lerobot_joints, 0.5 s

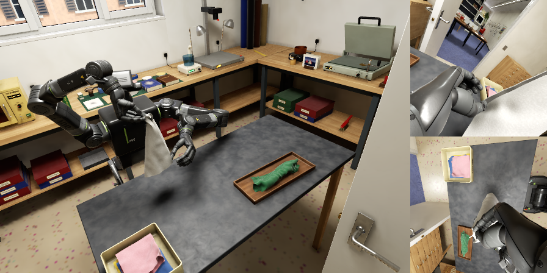R joints 169 26 -120 81 136 -77 173, 508 -83 419, 67 64 -37, -7 -45 -89, 0, tips 11 46 121, 19 52 125, 3 56 127, -13 47 122, -27 49 110. L joints 88 41 -64 120 37 -52 131, 550 -5 209, 25 -93 -27, -96 -26 0, 24, tips 15 -27 125, 21 -66 125, 4 -66 125, -12 -67 122, -27 -69 109. Torso joints 178. Base. Camera 1292 -344 823, -70 47 -54, 59 80 -8
{"right_j1.pos": 169.4, "right_j2.pos": 26.1, "right_j3.pos": -119.7, "right_j4.pos": 80.5, "right_j5.pos": 135.7, "right_j6.pos": -77.3, "right_j7.pos": 173.0, "right_grip.pos": 0, "right_thumb_x.pos": 10.8, "right_thumb_y.pos": 45.7, "right_thumb_z.pos": 121.4, "right_index_x.pos": 19.2, "right_index_y.pos": 51.9, "right_index_z.pos": 124.8, "right_middle_x.pos": 3.0, "right_middle_y.pos": 56.0, "right_middle_z.pos": 126.9, "right_ring_x.pos": -12.8, "right_ring_y.pos": 47.0, "right_ring_z.pos": 121.8, "right_little_x.pos": -27.3, "right_little_y.pos": 49.1, "right_little_z.pos": 109.7, "left_j1.pos": 88.2, "left_j2.pos": 40.9, "left_j3.pos": -64.2, "left_j4.pos": 119.7, "left_j5.pos": 37.4, "left_j6.pos": -51.6, "left_j7.pos": 131.4, "left_grip.pos": 25, "left_thumb_x.pos": 14.8, "left_thumb_y.pos": -27.4, "left_thumb_z.pos": 124.6, "left_index_x.pos": 20.8, "left_index_y.pos": -66.5, "left_index_z.pos": 125.0, "left_middle_x.pos": 4.2, "left_middle_y.pos": -66.3, "left_middle_z.pos": 125.3, "left_ring_x.pos": -12.3, "left_ring_y.pos": -67.0, "left_ring_z.pos": 122.0, "left_little_x.pos": -27.3, "left_little_y.pos": -68.9, "left_little_z.pos": 109.1, "t1.pos": 178.4, "forward.pos": 0.0, "left.pos": 0.0, "turn_left.pos": 0.0}

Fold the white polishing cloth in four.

{"right_j1.pos": 169.4, "right_j2.pos": 26.1, "right_j3.pos": -119.7, "right_j4.pos": 80.5, "right_j5.pos": 135.7, "right_j6.pos": -77.3, "right_j7.pos": 173.0, "right_grip.pos": 0, "right_thumb_x.pos": 19.0, "right_thumb_y.pos": 71.1, "right_thumb_z.pos": 107.5, "right_index_x.pos": 19.9, "right_index_y.pos": 35.2, "right_index_z.pos": 116.8, "right_middle_x.pos": 4.6, "right_middle_y.pos": 43.0, "right_middle_z.pos": 120.2, "right_ring_x.pos": -12.7, "right_ring_y.pos": 46.9, "right_ring_z.pos": 121.7, "right_little_x.pos": -27.4, "right_little_y.pos": 49.0, "right_little_z.pos": 109.7, "left_j1.pos": 87.8, "left_j2.pos": 36.4, "left_j3.pos": -64.7, "left_j4.pos": 117.0, "left_j5.pos": 34.7, "left_j6.pos": -52.9, "left_j7.pos": 131.9, "left_grip.pos": 25, "left_thumb_x.pos": 15.4, "left_thumb_y.pos": -27.3, "left_thumb_z.pos": 123.8, "left_index_x.pos": 20.8, "left_index_y.pos": -66.5, "left_index_z.pos": 125.0, "left_middle_x.pos": 3.4, "left_middle_y.pos": -66.3, "left_middle_z.pos": 125.2, "left_ring_x.pos": -12.3, "left_ring_y.pos": -67.5, "left_ring_z.pos": 122.0, "left_little_x.pos": -27.0, "left_little_y.pos": -69.5, "left_little_z.pos": 109.1, "t1.pos": 178.4, "forward.pos": 0.0, "left.pos": -0.1, "turn_left.pos": 0.0}
